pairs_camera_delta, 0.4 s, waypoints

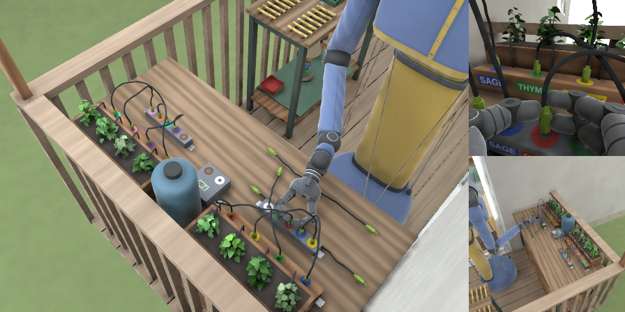R 188 230 1439, -48 81 -33, -87 -39 30, 5, tips 0 -17 158, 15 7 160, -15 14 159. Base. Camera 2195, 0 -58 -81

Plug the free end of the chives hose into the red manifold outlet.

position x=+1 y=+7 z=+11 rotation rx=+0.0 ry=-0.1 rz=+0.0 grip=-5 thumb thumb_x=+0 thumb_y=+23 thumb_z=-15 index index_x=+0 index_y=-20 index_z=-13 middle middle_x=+0 middle_y=-19 middle_z=-11 | base forward=+0 left=+0 turn_left=+0.0
